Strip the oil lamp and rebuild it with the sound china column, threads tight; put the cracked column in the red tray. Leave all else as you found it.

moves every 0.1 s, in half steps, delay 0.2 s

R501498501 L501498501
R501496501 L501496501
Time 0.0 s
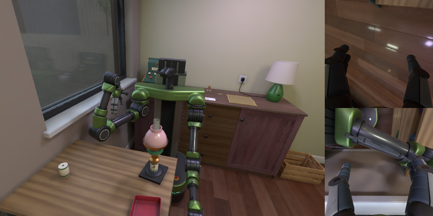C524 R432617504500600500489500401126t500425646i512574647m488574647e413641462 L557770366495588452510548587126t500575645i512426647m488426647e569703462

R501492501e501496499 L500490500e500490497
R501484501e501488499 L500482500e500482497
R500474503e501478499 L500474500e500470497
R500466503e503470500 L500466503e500462497
R503458503e504462498 L500458503e500454497
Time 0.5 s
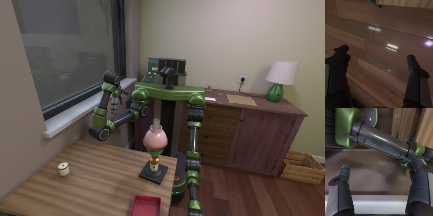C524 R432616504500600500489500401126t500425646i512574647m488574647e413640462 L557769366495588452510548587126t500575645i512426647m488426647e568702462

R503450503e504454498 L500450503e500450497
R501442501e503446497 L501442501e500448497
R501438501e501442499 L501438501e501448499
R501440501e503444497 L501440501e500448497
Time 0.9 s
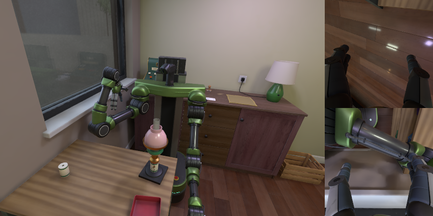C524 R432607504500600500489500401126t500425646i512574647m488574647e413630462 L557760366495588452510548587126t500575645i512426647m488426647e568692463

R501446501e503450497 L500446500e500448497
R501450501e503454497 L500450500e500450497
R500454503e501458499 L500452500e500450497
R502454504e501456499 L501452501e500450497
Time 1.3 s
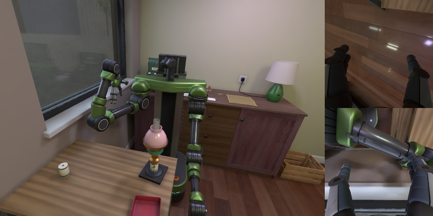C524 R432598504500600500489500401126t500425646i512574647m488574647e413622462 L558751366495588452510548587126t500575645i512426647m488426647e569686463

R502450504e503454497 L501448501e500450497
R501450501e504454498 L501450501e500450497
R501452501e504456498 L501452501e500450497
R501454501e504458498 L501454501e500450497
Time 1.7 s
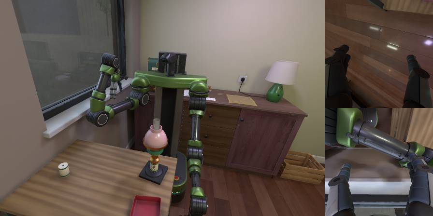C524 R432588504500600500489500401126t500425646i512574647m488574647e413611462 L558741366495588452510548587126t500575645i512426647m488426647e569675463

R501454501e504458498 L500452500e500450497
R501454501e504458498 L499452501e500450497
R503450503e504454498 L499448501e500450497
R503450503e503454497 L500450503e500450497
